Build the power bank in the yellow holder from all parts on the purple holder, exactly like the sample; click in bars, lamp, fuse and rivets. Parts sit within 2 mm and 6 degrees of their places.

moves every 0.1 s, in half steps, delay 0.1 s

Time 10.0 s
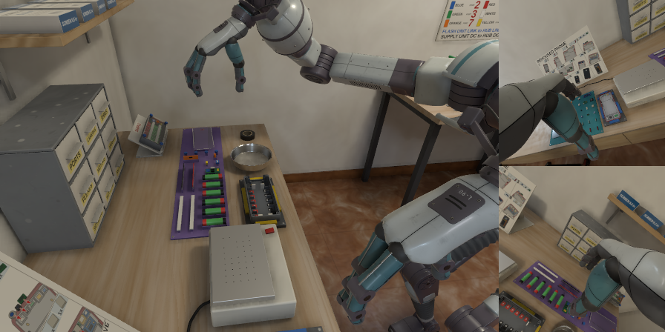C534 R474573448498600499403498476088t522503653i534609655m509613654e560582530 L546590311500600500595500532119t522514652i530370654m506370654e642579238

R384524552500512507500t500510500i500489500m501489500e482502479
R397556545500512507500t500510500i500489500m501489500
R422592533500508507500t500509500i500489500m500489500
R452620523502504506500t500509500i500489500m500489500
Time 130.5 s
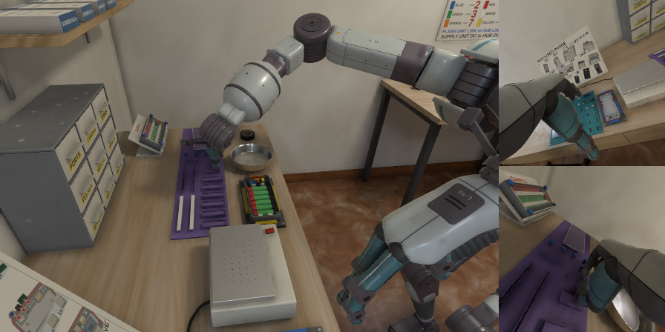C534 R469654479500599516496484599003t524541634i527575635m509554593e548556511 L546590311500600500595500532119t522514652i530370654m506370654e643578238

Rt500504500i501495500
Rt500500498i500498498
Rt500502497i500496497m500500496
R500492500
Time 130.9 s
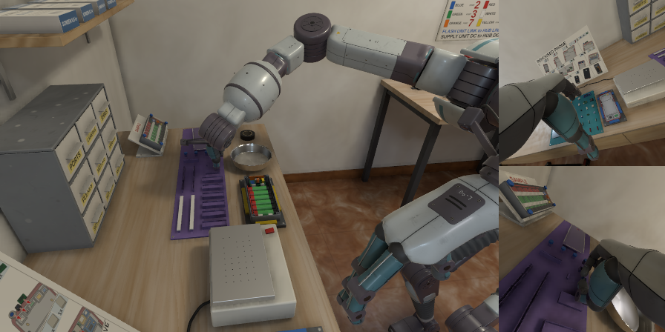C534 R469654479500599516496484599001t524542633i527573635m509554592e548556511 L546590311500600500595500532119t522514652i530370654m506370654e643578238

R500476497t501504499m500500496
R507454490m500500496
R522440479
R542440459m500500496
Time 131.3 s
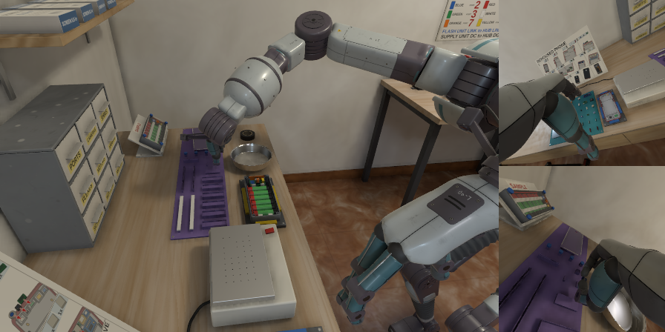C534 R470648478499599516496484599001t524542634i527573635m509554587e548554512 L546590311500600500595500532119t522514652i530370654m506370654e643578238

R562452436e503478498
R577472417499502498500m500500496e497482490
R589488405e489488478
R592500403e482490466
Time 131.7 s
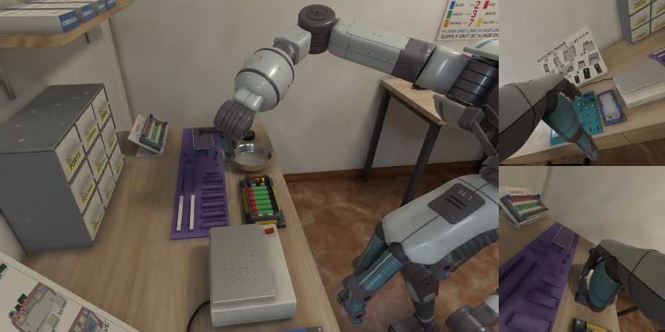C534 R484639464498599515497485599001t525542634i527573635m509554582e550550513 L546589311500600500595500532119t522514652i530370654m506370654e643578238

R589506405500500497500
R569512425
R541520454
R520524483
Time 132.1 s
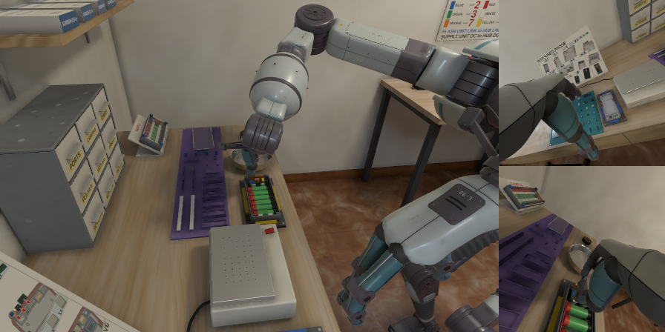C534 R500640447498599516496484599001t525542634i527573635m509554581e546549506 L546590311500600500595500532119t522514652i530370654m506370654e643579238

R506514495
hold
hold
hold
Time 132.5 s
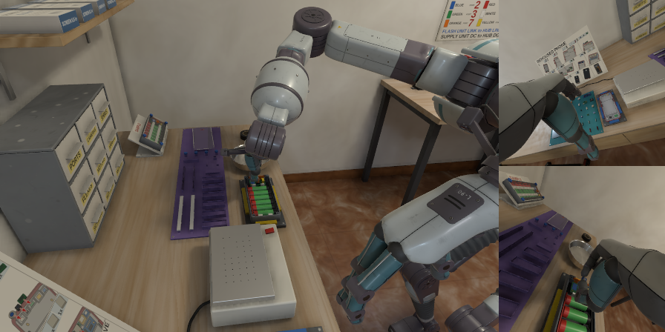C534 R501643446499599516497484599001t525542634i527573635m509554581e545550505 L546590311500600500595500531119t522514652i530370654m506370654e642579238

hold
hold
R496516501
R494530502500502500500
R494536502e493510490
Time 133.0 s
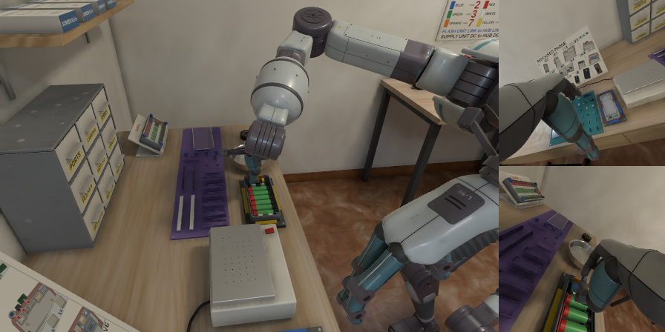C534 R501643446500599515497485599001t525542634i527573635m509554581e545551505 L546589311500600500595500531119t522514652i530370654m506370654e643579238

R496528501
R499516498
Rt500505498i501496499m500501499
hold
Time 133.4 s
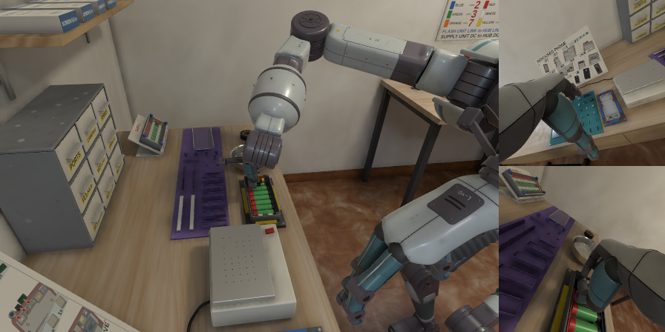C534 R500650446500599516498484599001t525542634i527573635m509554581e544553503 L546590311500600500595500532119t522514652i530370654m506370654e643579238

hold
Rt500503499i500497499
Rt500501499i500499499
Rt500499500i500500499
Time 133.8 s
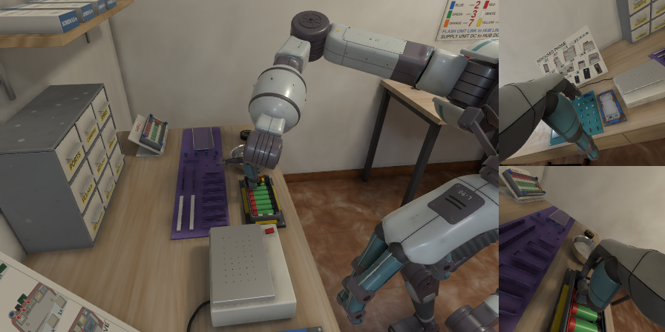C534 R500649446500599515497485599002t524542634i527573636m509555580e544553503 L546590311500600500595500532119t522514652i530370654m506370654e643579238

Ri500501500
Rt500498500i500502500
Rt500497500i499504500m500499504
Rt500498500m500500507
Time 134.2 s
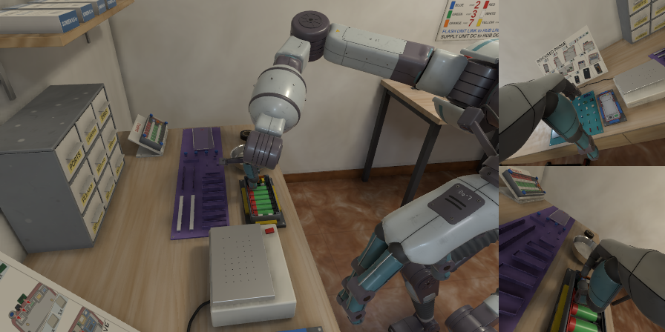C534 R500649446500599515497485599004t524541634i527575636m509555581e544553503 L546590311500600500595500532119t522514652i530370654m506370654e643579238

Ri500501500m500499509
R500498500m500500507
R500486500m500500505
R497470500499498498500t500501500
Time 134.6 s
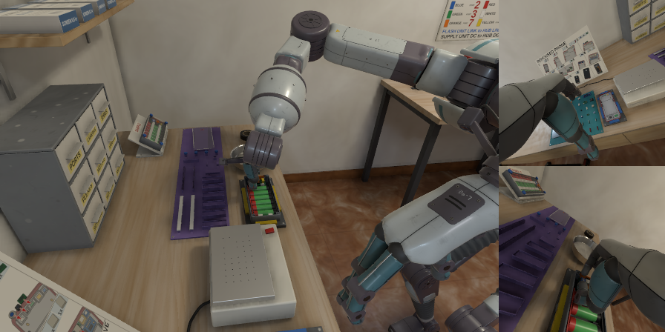C534 R500649446500599515497485599006t524539634i527577635m509554590e544553503 L546590311500600500595500532119t522514652i530370654m506370654e643579238

R485454494494488499500
R472448486487476500500
R456460478478462497500e522476529
R443478471472452493500m500500501
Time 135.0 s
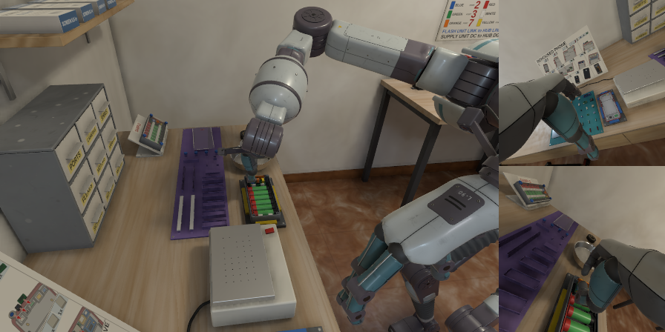C534 R497641444499599511489489599005t524540634i527576635m509555592e546550506 L546590311500600500595500531119t522514652i530370654m506370654e643579238

R435492467470446493500
R431498465470442490500
R428500461474440489500e510510520
R426498458481440492500e500502500
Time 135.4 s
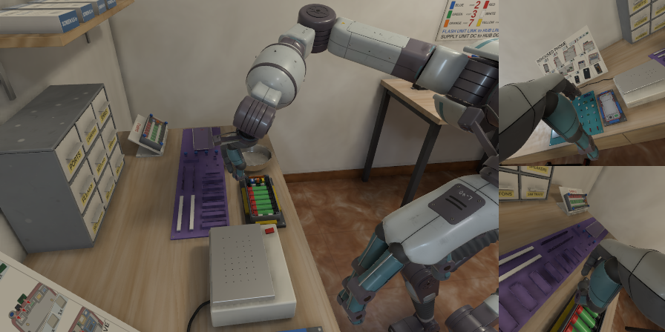C534 R485638437506600493454509588005t524540634i527576635m509555593e549549512 L546590311500600500595500532119t522514652i530370654m506370654e643578238

R426500455489438496500e492506489
R428500454494438499500e487510482
R428502451499438506500e485506476
R429504453502438513500e486502475
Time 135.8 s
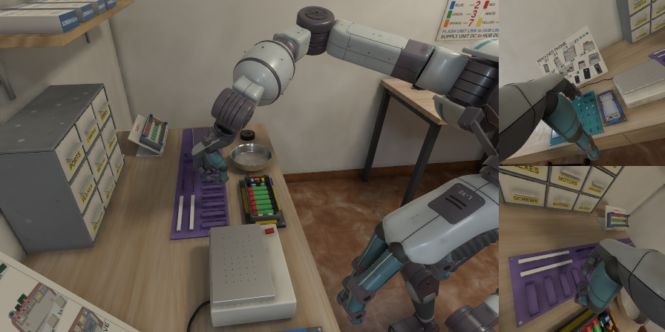C534 R471638427517598490422520560005t524540634i527576635m509555593e547550509 L546589311499600500595501532119t522514652i530370654m506370654e643578238

R432506453504438519500
R435506457505440524500
R440510457502444526500
R448516464500452523500e495516496
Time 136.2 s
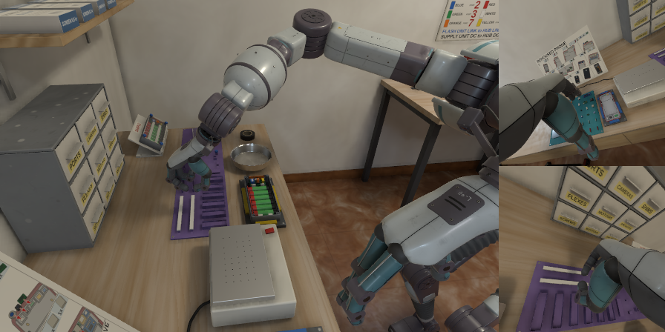C534 R456639418509600500403509521005t524540634i527576635m509555593e544551504 L546590311500600500595500532119t522514652i530370654m506370654e642579238

R469526478498468514500
R486530491498486507500
R499526498
hold
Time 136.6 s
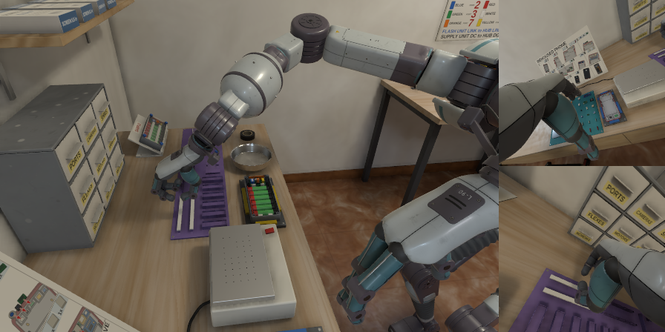C534 R449643413499600501400499497005t524540634i527576635m509555593e543555503 L546590311500600500595500532119t522514652i530370654m506370654e643578238

hold
hold
hold
hold
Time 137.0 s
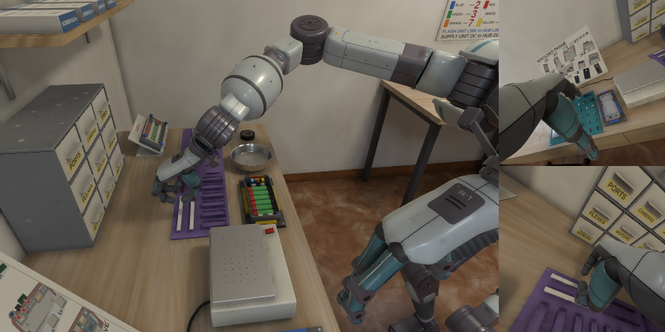C534 R449644413498600500400498497005t524540634i527576635m509555593e543555503 L546590311500600500595500532119t522514652i530370654m506370654e643579238

R499522498
R499544498t500502499i500498499m500500499
R499554498t500501500i500498500m499500500e492520489
R497546500t500501500i500499500e495516494
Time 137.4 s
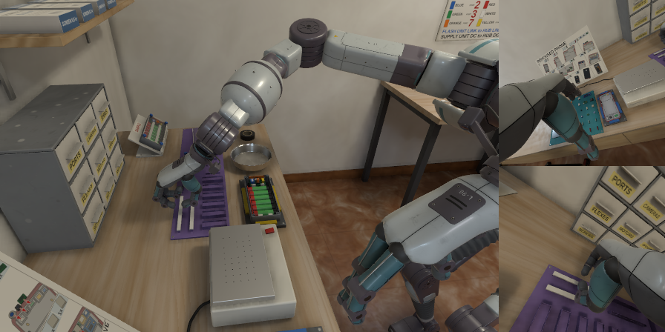C534 R449650412499600500400499497004t524541633i527575635m509555593e542558502 L546590311500600500595500532119t522514652i530370654m506370654e643579238

R497526500t500503499i500498499m500500498e498510497
Rt500499500i499500500m501500500e498506497
Rt500501499i500498499m500500499
Rt500500501i500500501m500500501
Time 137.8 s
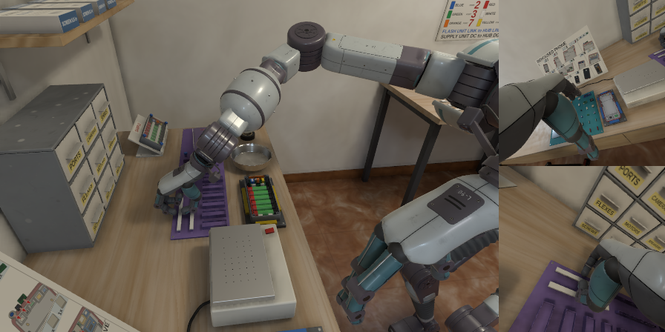C534 R448654412498600500400498497002t524542633i527574635m509554592e542560501 L546589311500600500595500532119t522514652i530370654m506370654e643579238

Rt500501500i500499500
hold
R500500500t500504500i500496500
Rt500505500i500495500
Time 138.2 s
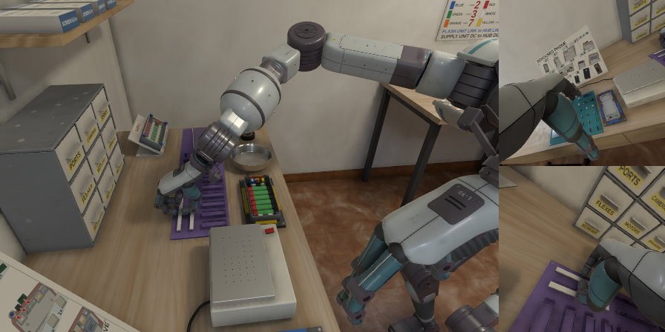C534 R448655412498600500400498497001t524543633i527573635m509554592e542560501 L546590311500600500595500532119t522514652i530370654m506370654e643578238

hold
Rt500499500i500499500
Rt500501499i500498499m500500499
Rt501503498i501497498m500499496
R500498500
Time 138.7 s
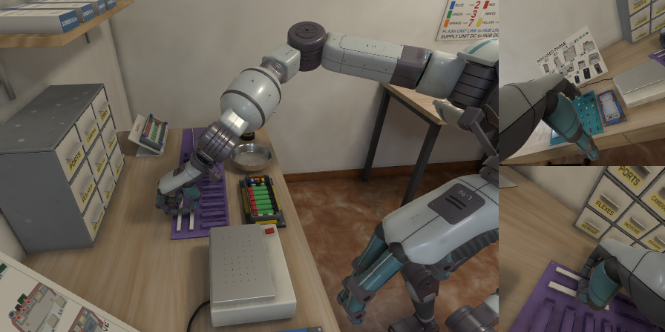C534 R449655412498600500400498497000t524545633i527570636m509554592e542560501 L546590311500600500595500532119t522514652i530370654m506370654e643578238

R500482500i501496498m500500496
R506462501m500500496
R522442503m500500496e515472524
R549434508m500500496e526464538
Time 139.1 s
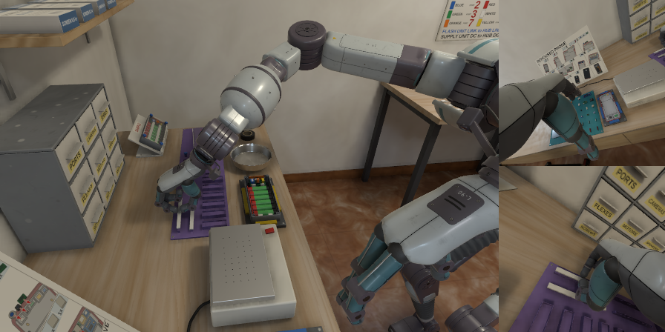C534 R449651412498600500400498497000t524545633i528570635m509554587e542559502 L546590311500600500595500532119t522514652i530370654m506370654e643578238

R580442513e535466554
R606462518m500501497e543482568
R626476521e549492575
R638492524e551502574
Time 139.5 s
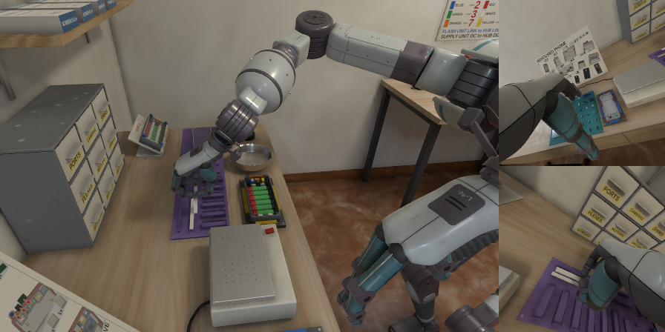C534 R464640415497600500400497497000t524545633i528570635m509554583e549553513 L546590311500600500595500531119t522514652i530370654m506370654e643578238

R645498523500498497500e552504569
R645504523
R640506522e549534561
R626516521
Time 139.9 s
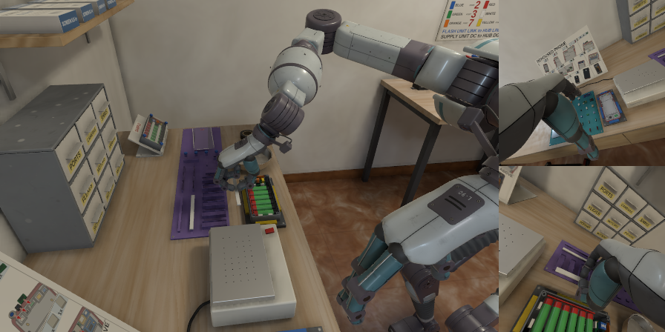C534 R492638420497600499400497496000t524545633i528570635m509555581e560554528 L546590311500600500595500531119t522514652i530370654m506370654e643578238

R584526515
R538534507
R510526500
R502512499
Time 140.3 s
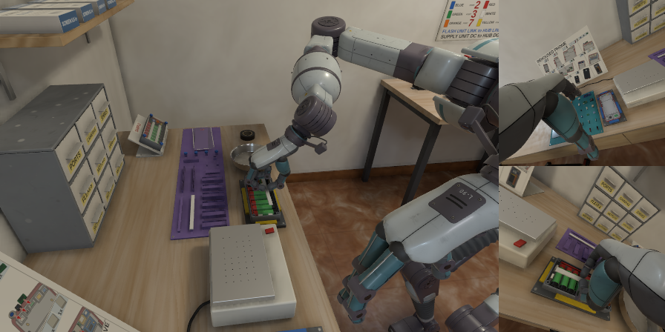C534 R511642424497600499400497496000t524545633i528570635m509555581e565561535 L547589311499600500595501532119t522514652i530370654m506370654e643578238

hold
hold
hold
hold
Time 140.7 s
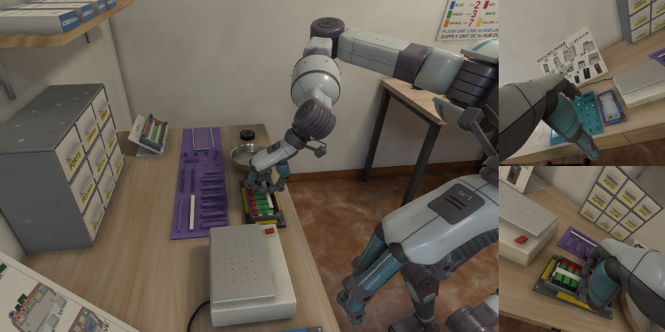C534 R511644424499600500400499496000t524545633i528570635m509555581e565561535 L546590311500600500595500531119t522514652i530370654m506370654e643578238

hold
R500512500501502494500
R498522501503504490500
R497528500501504492500
R497526500501502494500
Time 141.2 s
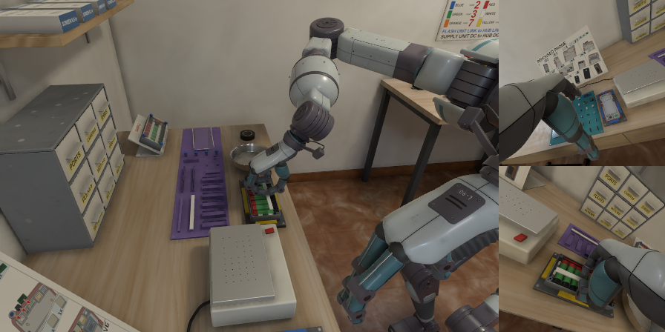C534 R511646424502600501400502497000t524545633i528570635m509555581e564561534 L546589311500600500595500532119t522514652i530370654m506370654e643578238

R498516501
hold
hold
hold
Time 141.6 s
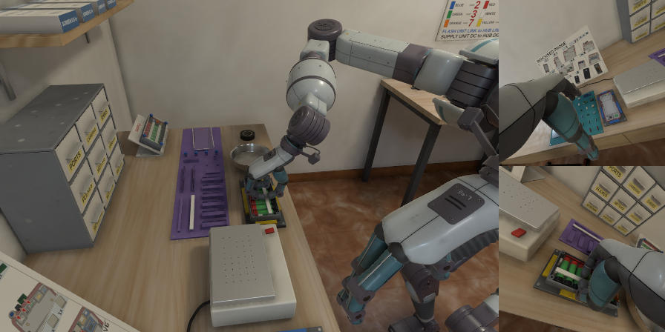C534 R511649424504600501400505498000t524545633i528570635m509555581e563562533 L546590311500600500595500532119t522514652i530370654m506370654e643578238

Ri500498499
Rt500501500i500499500
Rt500499500i500501500
hold
Rt500498500i500502500
Ri500503500m500499505
R500498500m500500507e498494501
R500482500i499502500m500500508e504486502
R493464498m500500506e503484500
